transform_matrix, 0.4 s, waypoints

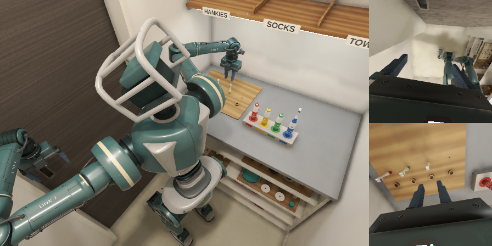R 201 -597 165, 0 1 -100, -99 -13 -1, 32. L 311 402 251, 0 0 -100, 0 -100 0, 110. Base. Camera -375 241 943, 51 -40 -76, -69 -72 -9
right matrix: 0.133 -0.991 0.004 0.201 -0.991 -0.133 0.008 -0.597 -0.007 -0.005 -1.000 0.165; gripper: 0.032
left matrix: 1.000 0.002 0.002 0.311 0.002 -1.000 0.000 0.402 0.002 0.000 -1.000 0.251; gripper: 0.110
base: 0.000 0.000 0.000

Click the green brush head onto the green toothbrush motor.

right matrix: 0.141 -0.990 0.011 0.292 -0.990 -0.141 0.002 -0.617 0.000 -0.011 -1.000 0.130
